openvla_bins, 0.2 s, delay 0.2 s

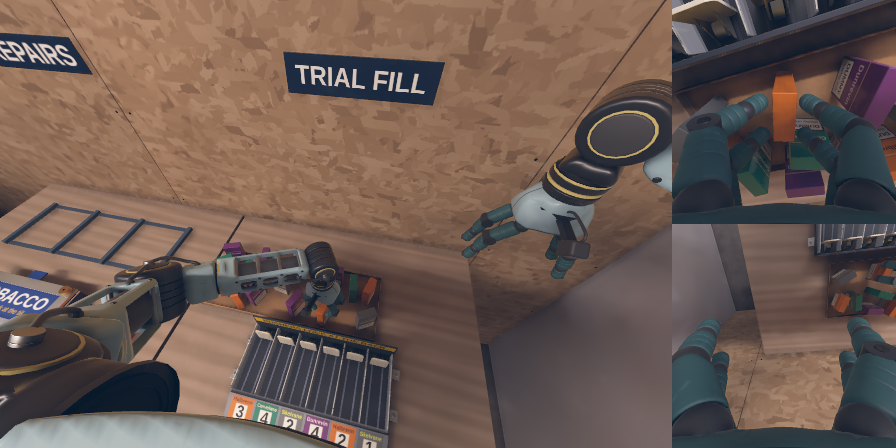R 288 47 414, 0 66 75, -95 -22 20, 112, tips 19 -66 131, 19 66 131, -19 66 131, -19 -66 131. L -33 228 717, 0 66 75, -88 -36 31, 27, tips 19 21 131, 19 -22 131, -19 -22 131, -19 22 131. Base. Head 17 49. Camera 785, 0 -66 -75

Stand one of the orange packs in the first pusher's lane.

128 128 128 128 128 128 255 128 128 128 128 128 128 128 128 128 128 128 128 128 126 126 128 128 128 9 128 126 128 128 131 128 128 131 128 128 125 128 128 128 128 128 128
